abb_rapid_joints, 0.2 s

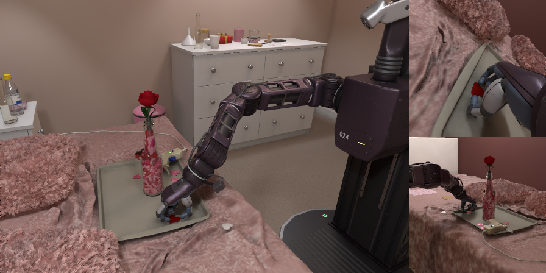R joints 91 14 -111 62 62 -53 71, 675 -48 -1, 4 0 -100, 99 -11 4, 15, tips 14 20 90, 14 59 91, 5 36 55, -8 34 50, -18 33 45. Torso joints 337. Camera 861 524 514, -39 -82 -42, -91 42 1
MoveAbsJ [91.4,14.1,-110.8,62.4,62.3,-53.3,71.3], vmax, fine, tool0;
g_MoveTo 15.2;
Set_thumb [13.9,20.0,90.1];
Set_index [14.4,59.2,91.3];
Set_middle [5.3,36.4,55.2];
Set_ring [-8.1,33.8,49.8];
Set_little [-17.8,33.4,44.7];
Set_torso [337.0];

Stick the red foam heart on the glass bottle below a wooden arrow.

MoveAbsJ [91.6,14.2,-110.7,62.8,62.1,-53.5,71.5], vmax, fine, tool0;
Set_thumb [13.4,19.1,90.2];
Set_index [14.3,59.8,91.4];
Set_middle [5.3,36.4,55.5];
Set_ring [-8.1,33.8,50.6];
Set_little [-17.8,33.3,45.5];
